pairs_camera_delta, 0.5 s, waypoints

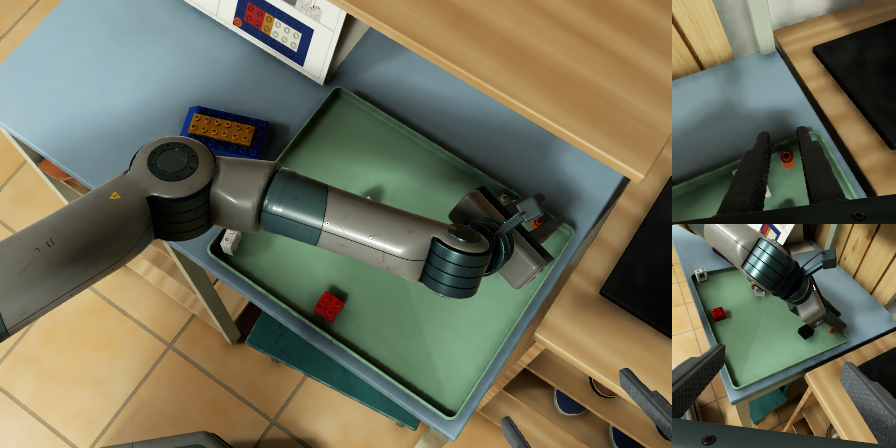R 248 194 880, -27 -44 86, 93 -35 11, 128. L 290 -15 1157, 60 -22 77, 63 72 -28, 29. Camera 1140, -2 -35 -94

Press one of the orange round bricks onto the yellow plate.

R: position x=+0 y=+0 z=+0 | L: position x=+0 y=+4 z=+9 rotation rx=+0.1 ry=+0.0 rz=-0.1
